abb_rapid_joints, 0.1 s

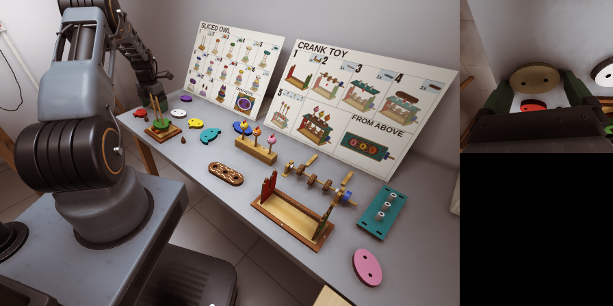R joints -24 55 74 0 50 38, 570 231 763, 0 0 -100, -23 -97 0, 90. Torso joints 426. Base. Camera -122 -317 1227, 71 23 -67, 29 -96 -2
MoveAbsJ [-24.4,55.4,74.4,-0.2,50.1,37.6], vmax, fine, tool0;
g_MoveTo 90.1;
Set_torso [426.1];
Set_base [0.0,0.0,0.0];

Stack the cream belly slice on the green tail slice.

g_MoveTo 72.1;
Set_base [0.1,0.0,0.0];
